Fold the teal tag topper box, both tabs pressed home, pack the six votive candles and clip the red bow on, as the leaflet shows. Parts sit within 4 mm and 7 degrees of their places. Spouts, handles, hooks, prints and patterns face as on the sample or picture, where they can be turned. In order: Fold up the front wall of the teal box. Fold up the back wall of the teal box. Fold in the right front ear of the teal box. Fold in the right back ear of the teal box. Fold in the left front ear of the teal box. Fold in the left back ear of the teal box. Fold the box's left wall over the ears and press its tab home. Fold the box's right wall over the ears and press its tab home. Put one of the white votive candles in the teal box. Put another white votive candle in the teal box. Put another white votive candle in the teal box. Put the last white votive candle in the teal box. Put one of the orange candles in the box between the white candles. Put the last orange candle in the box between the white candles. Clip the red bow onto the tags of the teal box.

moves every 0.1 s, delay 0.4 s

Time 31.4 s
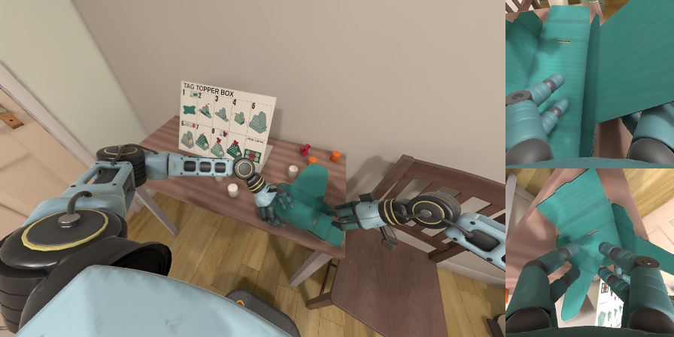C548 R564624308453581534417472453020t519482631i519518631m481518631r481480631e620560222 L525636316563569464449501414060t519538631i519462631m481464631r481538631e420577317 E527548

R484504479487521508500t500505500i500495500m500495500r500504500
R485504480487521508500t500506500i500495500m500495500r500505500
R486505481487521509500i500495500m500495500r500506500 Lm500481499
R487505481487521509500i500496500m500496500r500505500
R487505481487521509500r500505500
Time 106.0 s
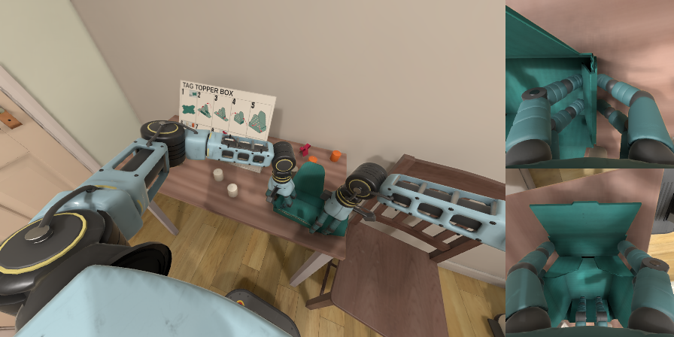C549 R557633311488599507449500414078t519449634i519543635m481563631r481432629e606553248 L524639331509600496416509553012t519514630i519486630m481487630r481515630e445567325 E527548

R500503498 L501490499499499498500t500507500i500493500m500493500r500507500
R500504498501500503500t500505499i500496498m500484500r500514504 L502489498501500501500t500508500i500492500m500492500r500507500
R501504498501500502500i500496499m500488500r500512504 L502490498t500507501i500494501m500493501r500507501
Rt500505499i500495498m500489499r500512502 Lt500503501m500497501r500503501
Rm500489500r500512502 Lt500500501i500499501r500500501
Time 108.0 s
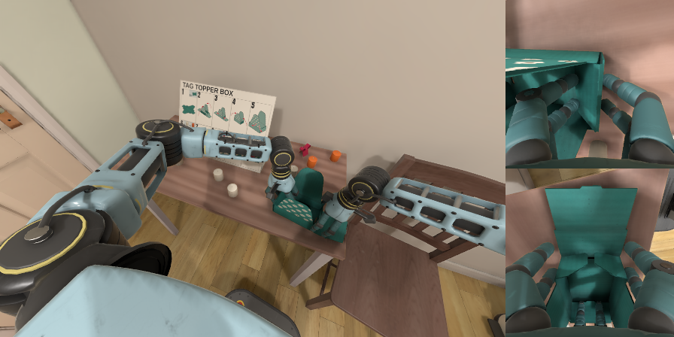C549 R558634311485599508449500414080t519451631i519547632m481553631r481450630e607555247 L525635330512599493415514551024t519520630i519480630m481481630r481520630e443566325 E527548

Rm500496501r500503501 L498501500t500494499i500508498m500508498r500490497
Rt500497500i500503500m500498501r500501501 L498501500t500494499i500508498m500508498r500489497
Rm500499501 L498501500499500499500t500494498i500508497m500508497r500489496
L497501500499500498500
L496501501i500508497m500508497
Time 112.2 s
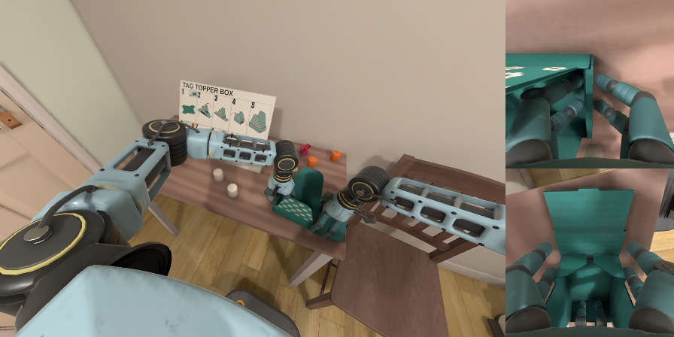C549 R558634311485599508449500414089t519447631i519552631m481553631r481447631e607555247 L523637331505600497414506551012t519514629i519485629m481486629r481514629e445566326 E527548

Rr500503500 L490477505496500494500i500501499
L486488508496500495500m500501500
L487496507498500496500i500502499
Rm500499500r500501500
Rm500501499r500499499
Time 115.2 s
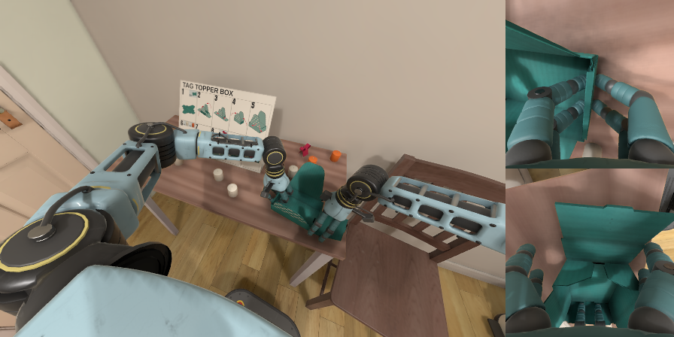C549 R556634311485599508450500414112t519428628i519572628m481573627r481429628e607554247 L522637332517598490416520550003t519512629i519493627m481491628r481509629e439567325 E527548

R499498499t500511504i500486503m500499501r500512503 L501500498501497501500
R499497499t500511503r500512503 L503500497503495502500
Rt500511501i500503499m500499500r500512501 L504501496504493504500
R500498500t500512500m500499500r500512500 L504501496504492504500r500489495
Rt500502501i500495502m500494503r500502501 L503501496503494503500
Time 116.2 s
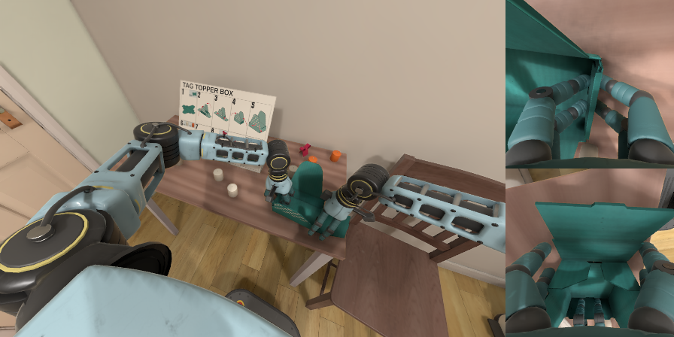C549 R556633311485598508450500413103t519445632i519564631m481574627r481443631e607554247 L523638331513599495411514544003t519513630i519494628m481491628r481509629e441567325 E527548

Rt500508500i500482500m500495502
Lm500507498
hold
Rm500493502
hold
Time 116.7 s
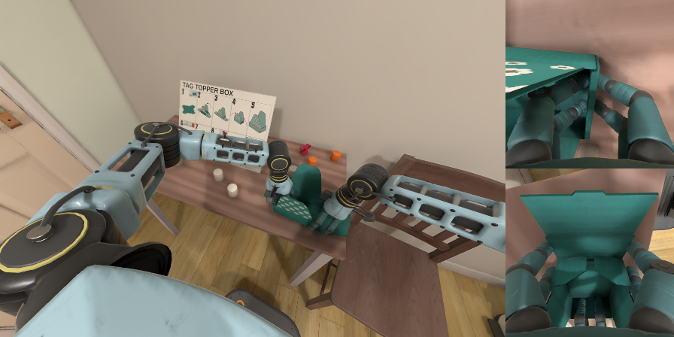C549 R557633312485598509449500414088t519448633i519552633m481557633r481448633e607554247 L523638331513599496411514543003t519512629i519493628m481491628r481509629e442567325 E527548

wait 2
R500505498502500503500 L500499499501502503500
R501510497504500506500 L500499500501505505500
R502514497506500508500 L500499500502507507500m500507497
R503514497506500508500m500494502 L500500500502508507500r500489494
R502511497505499506500 L500502499503506507500i500505498
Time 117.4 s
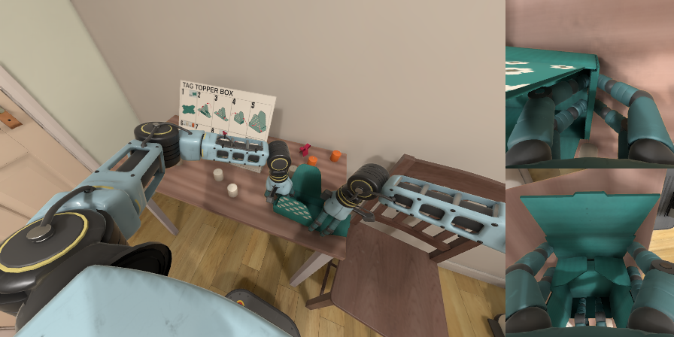C549 R557633312485598509449500414088t519449632i519553632m481558633r481448632e607554247 L523638331513599496411514543003t519512629i519493628m481491629r481509629e442567325 E527548

L500504499503503507500i500506497
L500505499503501506500i500508497
L500506499503501506500t500497499
Ri500482501m500496501 L500506499
Lm500507497
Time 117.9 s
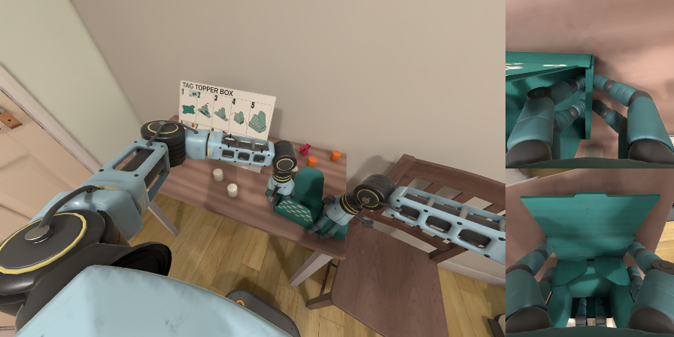C549 R557637311476596515449500414088t519449632i519553632m481559633r481448632e610558243 L523638331505600498414506550002t519510628i519491629m481491629r481509629e446567326 E527548

L499503499
L499500499t500498499i500506498m500505498r500492497
Lt500499500i500502499m500502499r500497499
Lt500501500i500499500m500499500r500501500
Lt500503500i500497500m500497500r500503500
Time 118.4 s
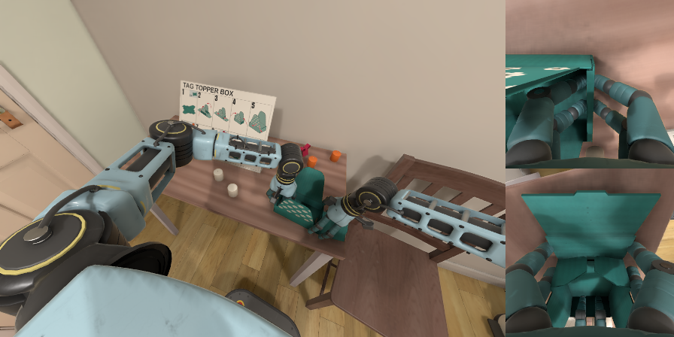C548 R557638311475595516449501414088t519449632i519553632m481558633r481448632e610559243 L524639331499600501414498552002t519509628i519491629m481491628r481509628e450567326 E527548

Lt500505500i500495500m500495500r500505500
Lt500513502i500485501m500486502r500514502
Lt500512502i500482501r500513502
Lt500509502i500482502m500490502
Lt500505501i500485501m500492502r500506501
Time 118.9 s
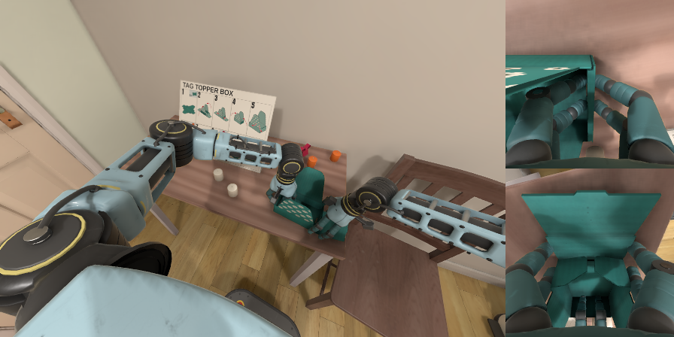C549 R557638311475595516449501414088t519449632i519553632m481559633r481448632e610559242 L524639331498600501414498552005t519511628i519489629m481489628r481511628e450567326 E527548

Li500489502m500492502
L500500500m500492502
L500495500498499496500
L499489500495499492500i500496501m500493501e485495501
L498483500493500489500i500502500m500496500
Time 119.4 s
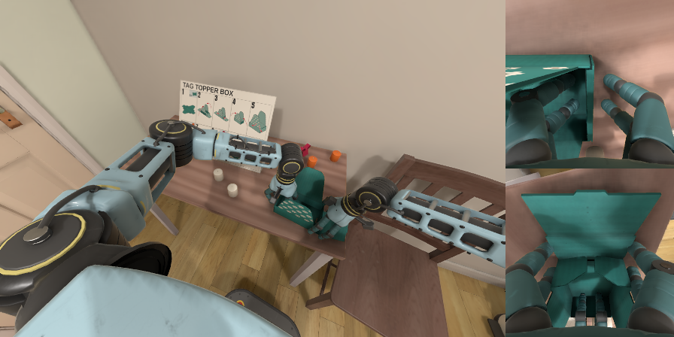C549 R557638311475595516449501414088t519449632i519553632m481559633r481448632e610559242 L524639331498600501415498552035t519524631i519473630m481478630r481524630e450567326 E527548

L498479500493500487500t500496501i500505500m500505500r500496501
L497474501493500489500t500496500i500512499r500496500
L495471502495500491500t500495500i500512499r500495500
L490477505496500493500i500506500m500506500
L485488508497500494500i500505500m500505499
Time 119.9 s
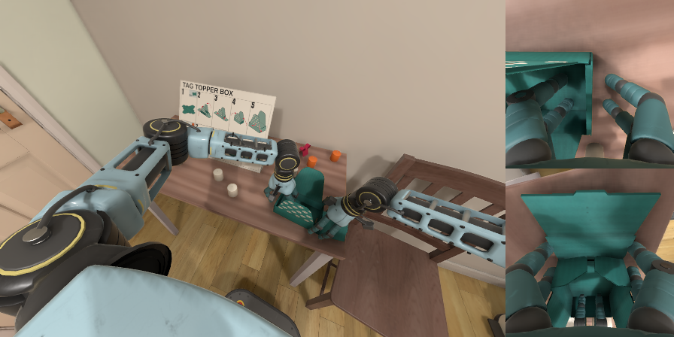C549 R557638311475595516449501414088t519449632i519553632m481559633r481449632e610559242 L523635331507600496415508551043t519526631i519467631m481470632r481526631e444565326 E527548

L486496507t500497499i500504499m500506498r500495499
Lt499500500i500502500m500502499r500499500
Lt500501500i500501500
L499500500499500500500t500501501
hold
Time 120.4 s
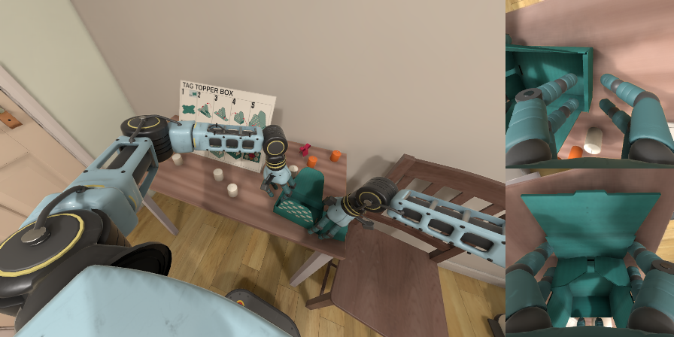C549 R557638311474595516449501414088t519449632i519553632m481559633r481449632e610559242 L521627332518598490416520550027t519520631i519478631m481478632r481521631e436563325 E527548

hold
hold
L500504497
L500507496
L500510496
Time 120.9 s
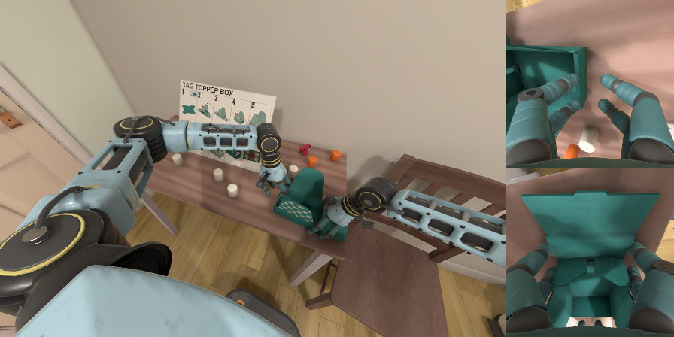C549 R557638311474595516449501414088t519449632i519553632m481559633r481449632e610559242 L519627334519597489416522550024t519520631i519480631m481480630r481519631e434564325 E527548

L499510498
L499510499
Rt500507501i500481502m500494502 L499512499m500499501
L499512499
hold
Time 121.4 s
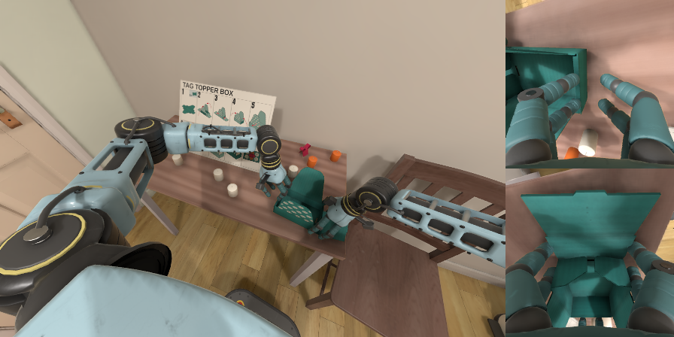C549 R557638311474595516449501414088t519449632i519553632m481559633r481449632e610559242 L519629333519597489416522550024t519520631i519480631m481480630r481519631e434564325 E527548

R500501500 Li500500501
Lm500500502
Li500501502
hold
Lm500499502
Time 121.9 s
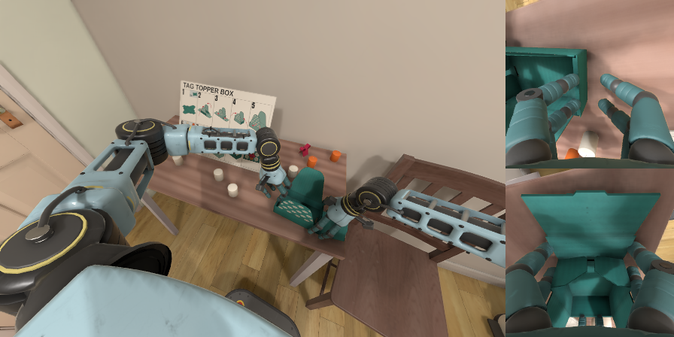C548 R557638312474595516449500414088t519449632i519553632m481559633r481448632e611559243 L520630334521597488417524550024t519520631i519480630m481480630r481519631e434565325 E527548

hold
Rt500505500i500486501m500496501r500511501 L499509499i500500502
Rt500502500i500495500m500499500r500504500 L499507499
R501499499t500499500i500501500m500501500r500499500 L499505499
R504486496t500497500i500503500m500503499r500497500
R510472492500500500500t500499499i500499500m500502499r500500499
R521467486501500503500t500505500i500491501m500493502r500509501
R531473480503500507500t500510500i500483501m500485503r500516501 Lm500499501
R538479477505500510500t500511501i500482501m500483503r500518501 L499506499
R542483475506500512500t500510500i500485500m500485501r500515500 Li500501500
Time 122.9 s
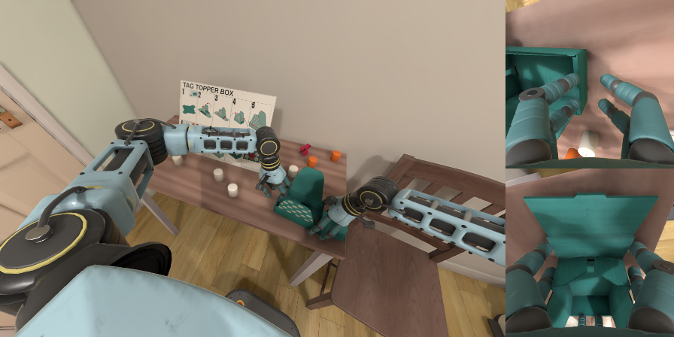C548 R558636311475595516450501414092t519447632i519555632m481561633r481446632e611558242 L519630333521597488417524550024t519520631i519480632m481480631r481519631e434565325 E527548

R543484474507500512500t500500499i500503498m500508496r500497498
R541485475505503512500t500499499i500505498m500503496r500494498
R530489482496519513500m500501496e507498462 Lm500499500
R517494490485537515500m500494498e503495481
R507498497476551517500t500502500i500498500m500501500r500502500 Lm500499500
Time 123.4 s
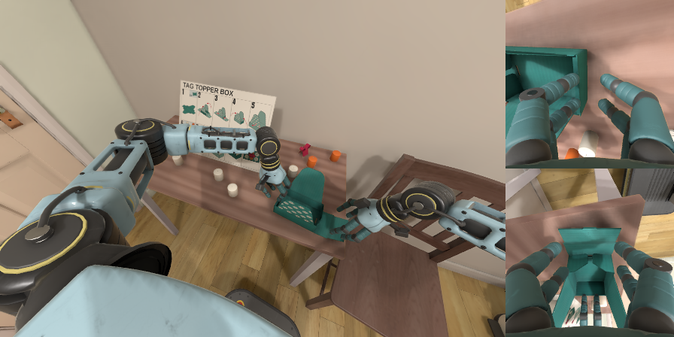C548 R570626303465591521449500414061t519459632i519536633m481544635r481464633e619556226 L519630334520597488417524550024t519520631i519480632m481480632r481519631e434565325 E527548

R502500499471558517500t500499500i500501500m500496500r500499500
R500500500469561518500t500499500
R499500500469561518500r500499500
R499499500469562518500 Li500501500
R500501499471559518500
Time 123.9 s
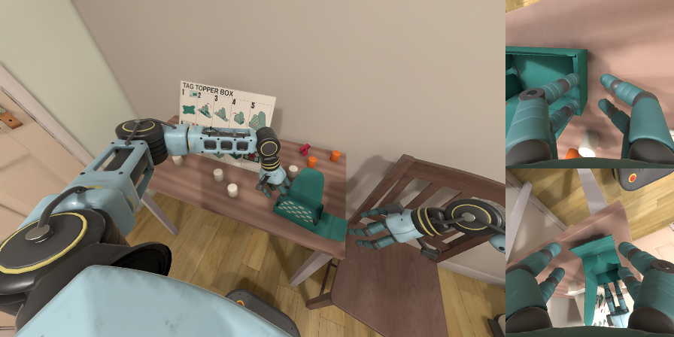C548 R580623298457586526422478441068t519458631i519542631m481548631r481458631e622556212 L519630334520597488416523550024t519520631i519480631m481480631r481519631e434565325 E527548

R506509495480543518500
R513519492492524517500
R517528490501510516500
R516534490506503515500
R511539493508501515500 Lm500500501
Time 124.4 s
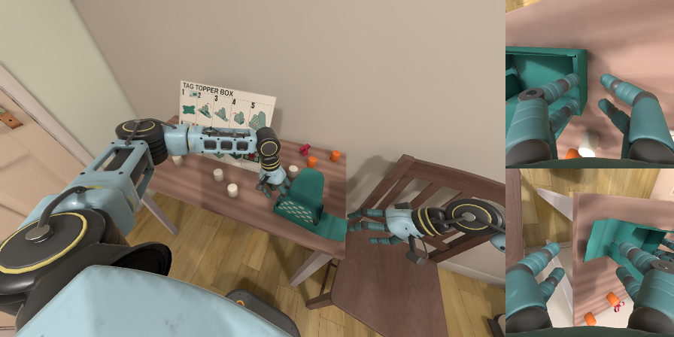C548 R580623298457586525418450528070t519457631i519543631m481544631r481457631e622555213 L519630333520597488416523550024t519520631i519480631m481480631r481519631e434565325 E527548

R506542496509501515500
R502543499510501514500
R500541500509501513500
R499530500507501509500
R499517500
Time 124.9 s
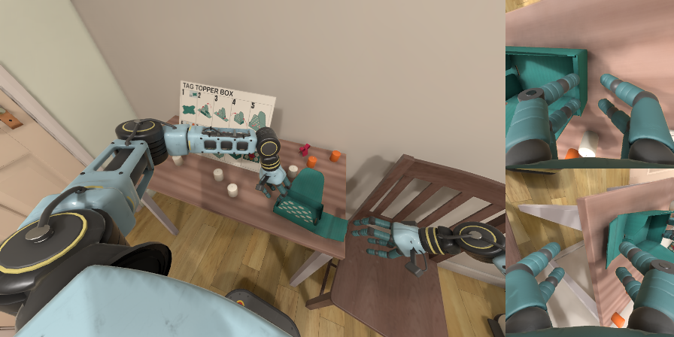C548 R585635295442574533436433538070t519457631i519543631m481543631r481457631e622561207 L519630334520597488416523550024t519520631i519480631m481480631r481519631e434565325 E527548

R499507500502500502500
hold
hold
Lm500499501
R498500501
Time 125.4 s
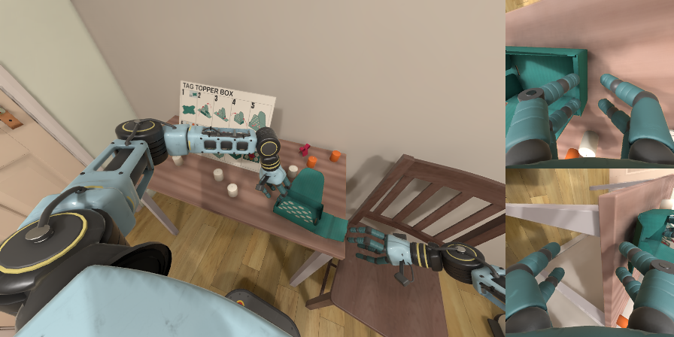C548 R585647295432562540447421531070t519457631i519543631m481543631r481457631e620571209 L519630334520597488417523550024t519520631i519480631m481480631r481519631e434565325 E527548

R491501505e500499507
R484502509
R480501511
R481499510 Li500501501
R486493508498500497500
R490486505496500493500t500505500i500494500m500494500r500506500
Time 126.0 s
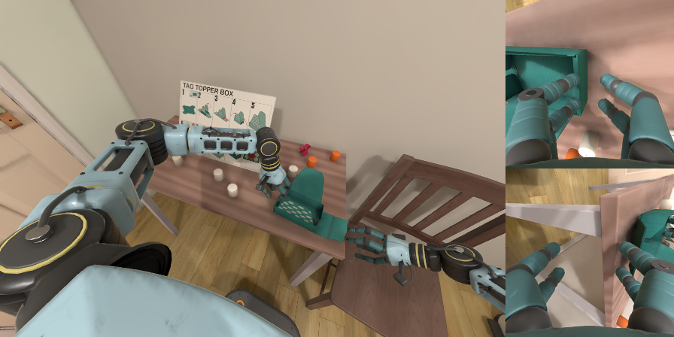C548 R584647295432562540447421531070t519457631i519543631m481543631r481457631e619572209 L519630334520597488417523550024t519520631i519480631m481480631r481519631e434565325 E527548

R491478504493500488500t500511500i500488500m500488500r500512500
R492472504491500485500t500511500i500488500r500512500
R490469506489500482500t500512500i500488500m500488500r500512500
R488468508489500482500t500512500i500488500m500488500r500512500
R485471509491500484500t500503499i500495499m500495499r500505499
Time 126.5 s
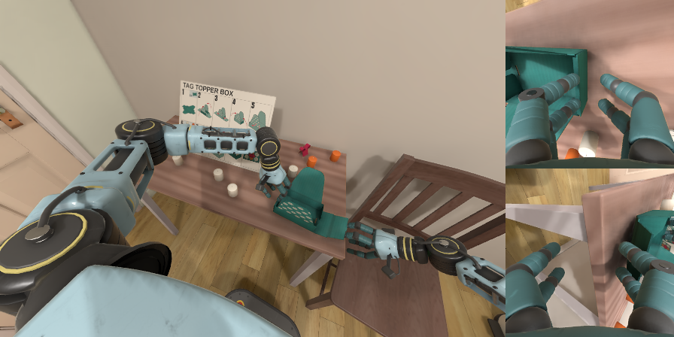C548 R578646299434564539445423532069t519458631i519542631m481542631r481458631e620570213 L519630334520597488416523550024t519520631i519480631m481480631r481519631e434565325 E527548

R484476510493501488500t500507498i500489498m500489498r500511498
R482482511t500511497i500483495m500484495r500516495
R480487511499500499500t500512497i500483495m500483495r500517495
R481492511503500505500t500509498i500487496m500487496r500513496
R483496510505500508500t500494502i500509503m500510504r500491503
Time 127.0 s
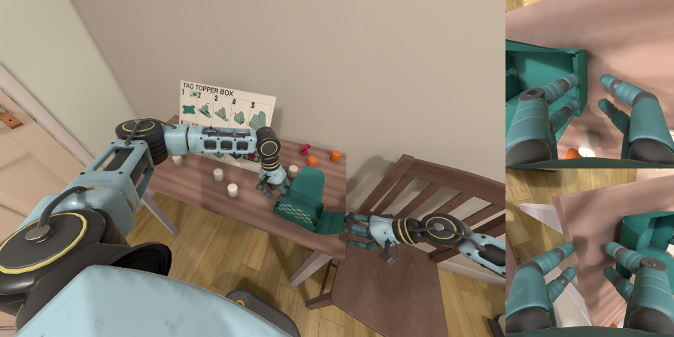C548 R574634301451582529429443541035t519474631i519525631m481525631r481475631e620555220 L519630334520597488416523550024t519520631i519480631m481480631r481519631e434565325 E527548

R487497507504500507500t500492503m500517506
R491498505503500505500m500519505r500488504
R494498503m500513503
R496498502501500502500m500509501
Rm500505501 Li500500501
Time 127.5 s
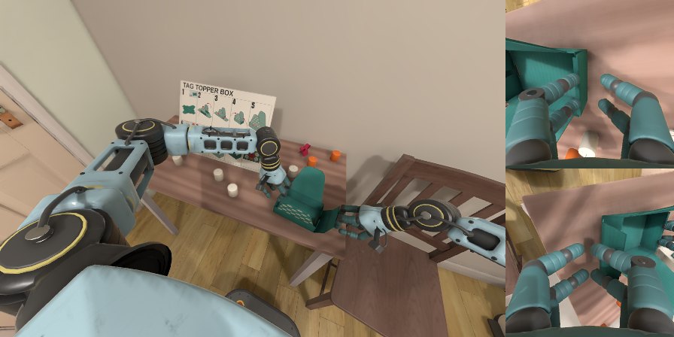C548 R568630305451582529429443542008t519485629i519510627m481510627r481490627e619554224 L519630333520597488417523550024t519520631i519480631m481480631r481519631e434565325 E527548

Li500499500m500499500
Rm500501500 Li500499500
Rm500499499 Li500499500
Rm500497499 Li500500501
Rm500497499 Lm500499501
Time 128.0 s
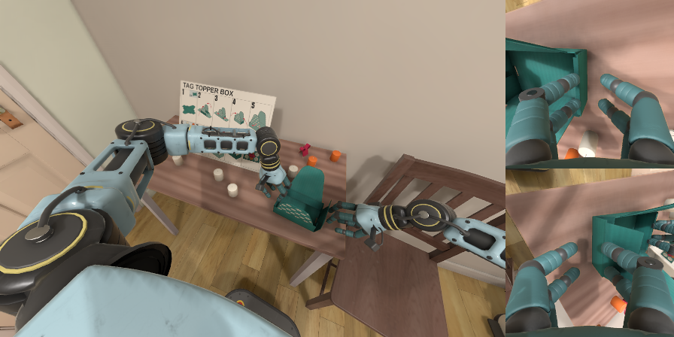C548 R565629307447579531432439540027t519478631i519521631m481528632r481479631e619556224 L519630334520597488416523550024t519520631i519480631m481480631r481519631e434565325 E527548

Rm500497499
Rm500497499
Rm500497500
Li500501500
hold
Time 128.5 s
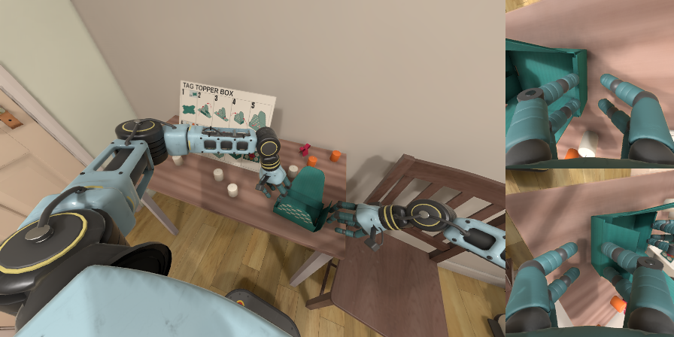C548 R565629307447579531432439540027t519478631i519522631m481526632r481478631e619556224 L519630333520597488416523550024t519520631i519480631m481480631r481519631e434565325 E527548

hold
R494496503498500497500 Li500501501m500500501
R489493506496500493500e493483519
R484491508494500489500
R482492510492500486500
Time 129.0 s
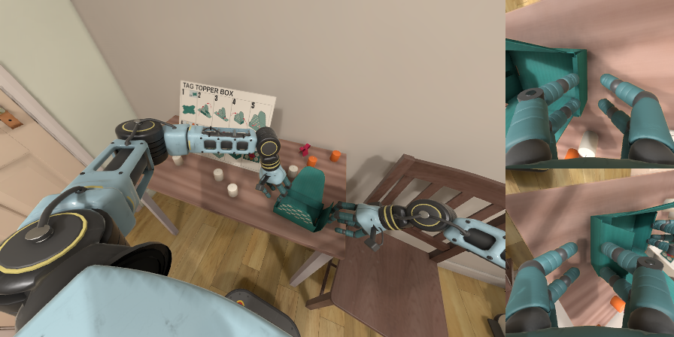C548 R565629307447579531432439540027t519478631i519522631m481521631r481478631e619556224 L519630333520597488416523550024t519520631i519480631m481479631r481519631e434565325 E527548

R481494510491500484500
R483497510491500484500m500501500
R485501509491500484500
R487504508492500485500m500502501
R488506506492500486500i500502501m500503501
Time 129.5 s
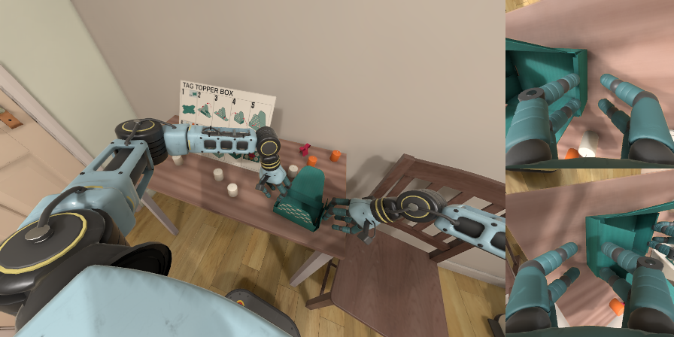C548 R561627309455585526427448543027t519478631i519522631m481521631r481478631e617550231 L519630334520597488416523550024t519520631i519480631m481480631r481519631e434565325 E527548

R490508505493500487500m500504501
R491510505493500488500
R492512504493500489500m500504501
R492514504494500489500
R493517503494500489500m500499500
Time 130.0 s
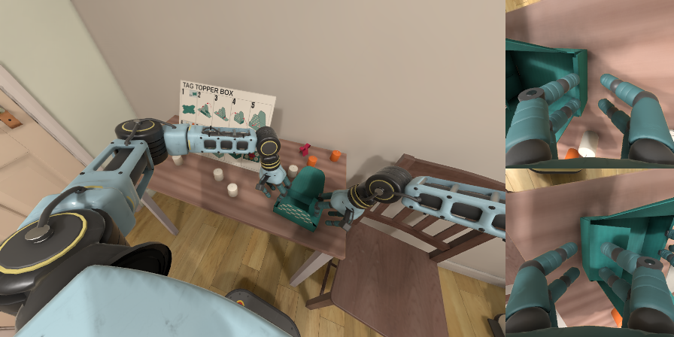C548 R556627312474595515418469548027t519478631i519521631m481520631r481478631e608542245 L519630333520597488416523550024t519520631i519480631m481480631r481519631e434565325 E527548

R495518502495500491500
R497518501496500493500t500505500m500494499r500505500
R500514500m500499499 Li500501500
R502508499t500505500i500499500
R503503498501500500500t500502499i500496499m500496499r500503499
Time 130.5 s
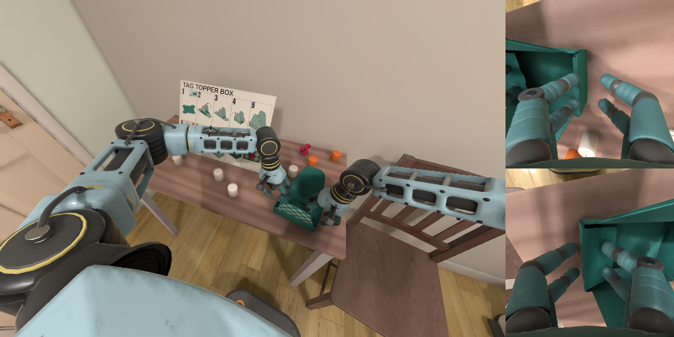C548 R553632313489599506414487550028t519478631i519522631m481524632r481478631e599541255 L519630333520597488417523550024t519520631i519480631m481480631r481519631e434565325 E527548

R503501498501500501500t500505498i500489497m500488497r500508497
R504500498501500502500t500508496i500483494m500482494r500513494
R504500498501500502500t500508497r500514495
R503500497501500502500t500508497i500489496m500488496r500513495
R504500497501500502500t500507498i500491497m500490497r500512496
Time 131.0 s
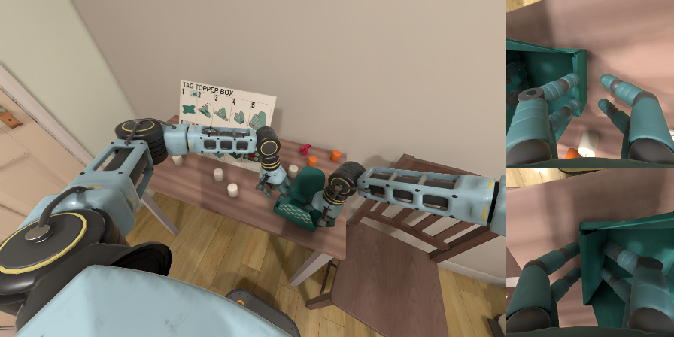C548 R553637313495600503414494550023t519482631i519522631m481522631r481482631e595543258 L519630333520597488417523550024t519520631i519480631m481480631r481519631e434565325 E527548

R504499497502500503500 Li500502500
R504499497502500504500i500489496m500488495
R504499497502500504500m500487495
R503499498502500504500t500504499r500509496
Lm500501500
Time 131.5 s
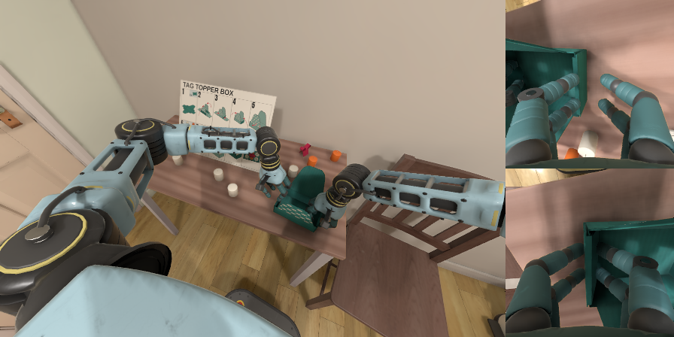C549 R554637312492600505414491550010t519488629i519514629m481514629r481488629e598543256 L519630333520597488417524550024t519520631i519480631m481480631r481519631e434565325 E527548

hold
hold
Lm500501501
Ri500492497m500491496r500507497
Rt500504499i500491497m500490496r500509497
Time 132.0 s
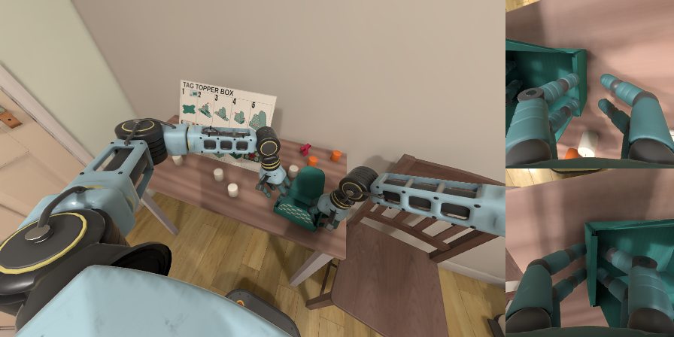C549 R555637312487599507415485550007t519490629i519513629m481513629r481490629e600544254 L519630333521597488417524550024t519520631i519480631m481479631r481519631e434565325 E527548

R501500499 Li500501501
R500502499498500496500t500504499 Lm500500501
R499503500496500493500m500490496
R498505500494500490500
R498505501494500489500
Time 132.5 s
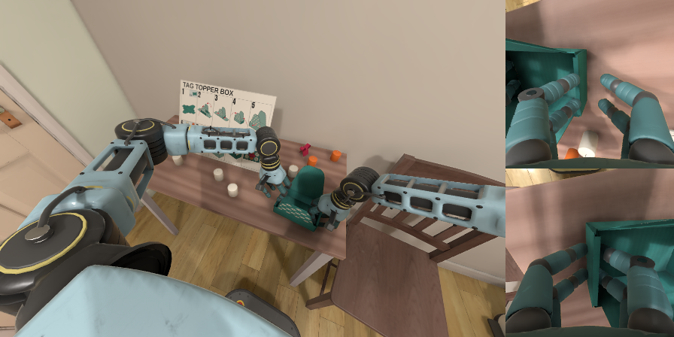C548 R555637312487599508415485550003t519491628i519510629m481510628r481492628e601544254 L519630333520597488417524550024t519520631i519480631m481480631r481519631e434565325 E527548

R498506501493501488500r500509496
R497508501494501489500
R498508501495500491500
R499507500i500493498
R499504500t500505498i500494498m500492497 Li500501500
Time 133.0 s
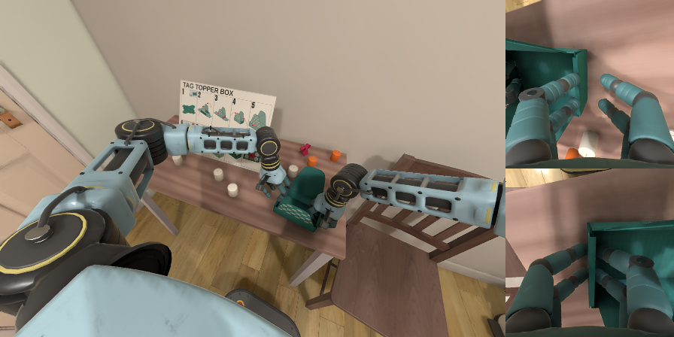C548 R555638312497600502414496551002t519492629i519510629m481509628r481492629e596543258 L519630333520597488417523550024t519520631i519480631m481480631r481519631e434565325 E527548

R500501500t500504498i500496498m500494498r500507497
Rt500501499i500499499m500498499r500503499
Rt500499500i500501500m500501500r500499500
Rt500497500i500503500m500503500r500497500
Rt500495500i500505500m500505500r500495500 Lm500500499
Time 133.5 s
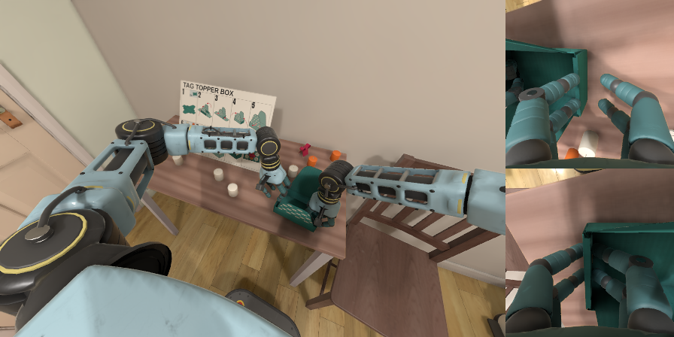C548 R555638313506600497414507551002t519491629i519509628m481509628r481491629e590544262 L520630334520597489417523550024t519520631i519480631m481480631r481519631e434565325 E527548

Rt500486501i500514502m500515502r500486501
Rt500487502
Ri500511502m500510502r500490501 Lm500501500
R499500499i500509502m500508502r500495501 Lm500501501
Ri500509502m500507502
R499500499500500501500t500499500i500508502m500507502
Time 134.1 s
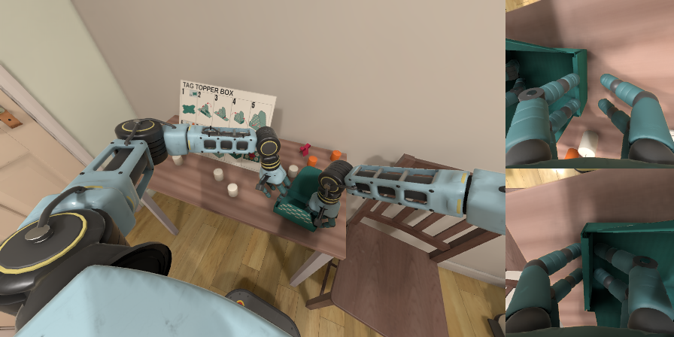C548 R555639313506600496414507551015t519484629i519515629m481515629r481485629e590543262 L519630333520597488417523550024t519520631i519480631m481480631r481519631e434565325 E527548

R500495499502500504500i500508502m500507502 Lm500501501
R500489499504500507500
R501484499505500509500i500502500m500503500 Li500500501
R501480499506500510500t500504500i500495499m500494499r500504500
R503474498505500509500i500494499
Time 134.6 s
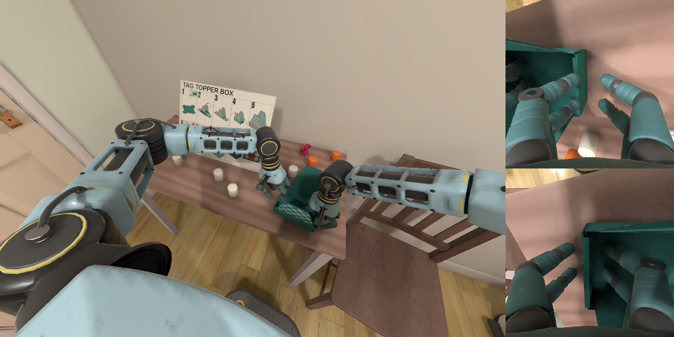C548 R555638312506600497414507551034t519475631i519525630m481524631r481475631e590543262 L519630333520597488417523550024t519520631i519480631m481480631r481519631e434565325 E527548

R505471497505500508500t500504500r500504500
R510478494504500506500t500503500i500495500m500495500r500503500
R514488491503500506500i500495500m500496500
R513497492t500501500i500498500m500498500
Rt500504499i500493498m500493498r500507498
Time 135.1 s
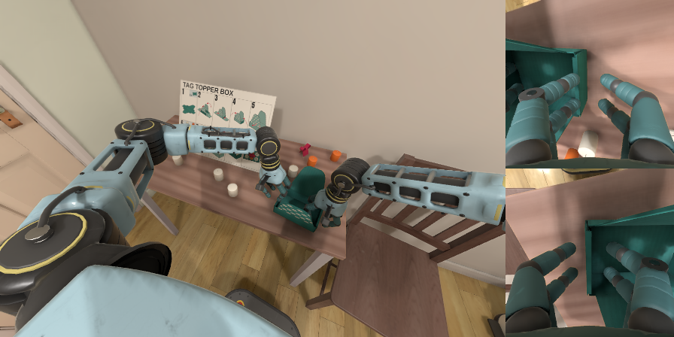C548 R555632312495600503414494551034t519477631i519527631m481526631r481477631e597540256 L519630333520597488417523550024t519520631i519480631m481480631r481519631e434565325 E527548

Rt500501499i500497499m500497499r500502499
Rt500504499i500493498m500493498r500507498 Lm500501501
Rt500498501i500501501m500502501r500497501
Li500499500
hold
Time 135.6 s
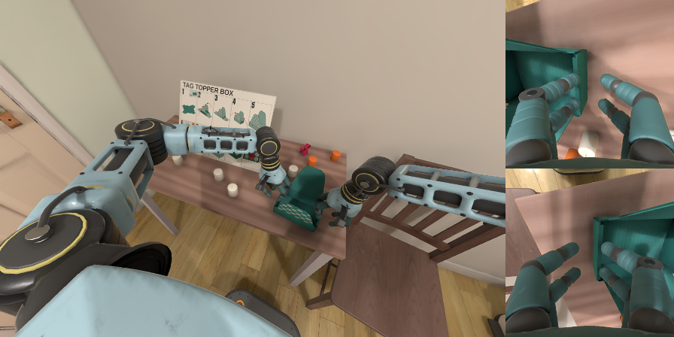C548 R559627310488599507415486550025t519480631i519521631m481520631r481481631e603539249 L519630333520597488417523550024t519520631i519480631m481480631r481519631e434565325 E527548

hold
R500500500 Lm500502500
hold
R501500500
hold
